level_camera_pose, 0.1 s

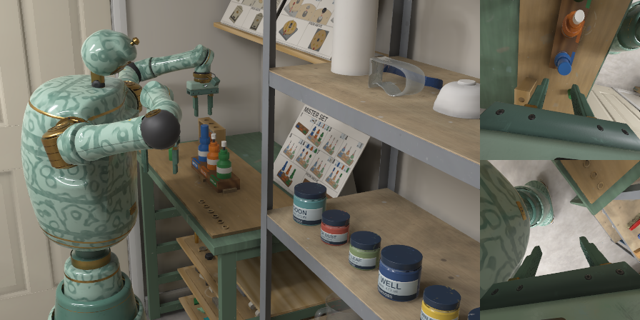R -227 639 1656, 1 100 -2, 99 -1 -13, 74. L -139 642 2249, 0 100 -2, -91 -1 -41, 43. Base. Camera 873, 0 35 94, 100 0 0
R443660664501600498599499487074 L465661812500600498409499459043 B500500500

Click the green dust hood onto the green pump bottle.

L465660813500600499409499459043
